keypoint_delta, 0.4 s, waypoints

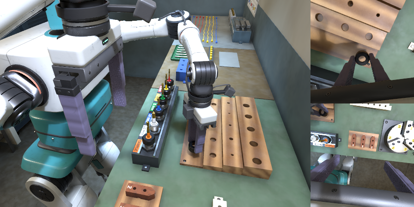R -97 253 313, 0 100 0, -25 0 -97, 128. L 120 520 515, 0 100 0, 27 0 -96, 41. Base. Camera 581, -1 57 82, 100 2 0

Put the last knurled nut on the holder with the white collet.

R500500501 L475443513512500517489500484
